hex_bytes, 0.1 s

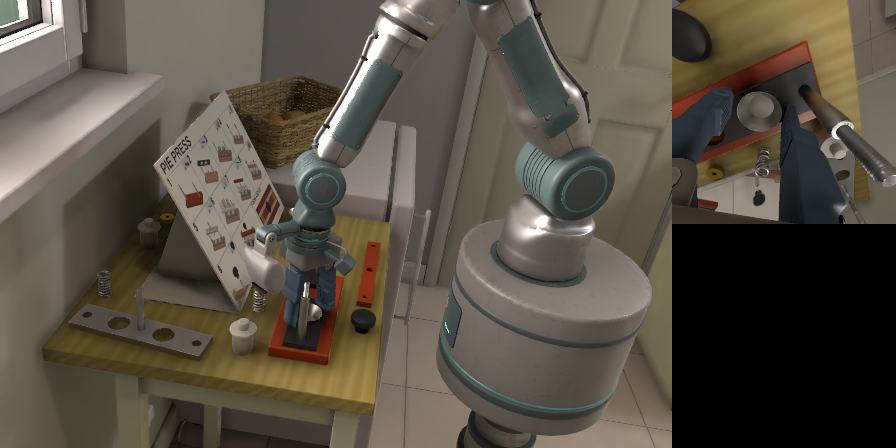R 6 663 891, -6 100 -6, -72 -9 -69, 61. Base. Camera 710, 5 47 88, 99 -11 0

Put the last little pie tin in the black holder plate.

7F081477980080080052D800800800
